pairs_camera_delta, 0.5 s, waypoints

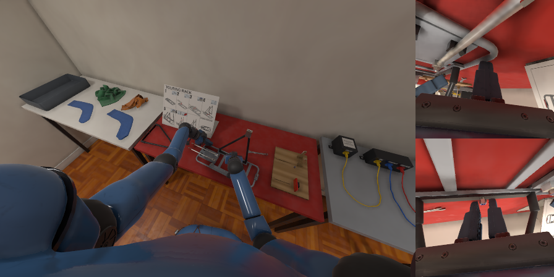R 160 108 895, 11 -16 98, -99 -12 9, 16. L 18 36 963, 70 43 57, -2 -79 62, 0. Base. Camera 805, 0 -62 -78

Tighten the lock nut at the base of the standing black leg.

R: position x=+0 y=-1 z=+0 rotation rx=+0.4 ry=-10.0 rz=-12.4 grip=-16 | L: position x=-1 y=+4 z=+5 rotation rx=-0.1 ry=-0.5 rz=+0.2 grip=+1 | base forward=+0 left=+0 turn_left=+0.0
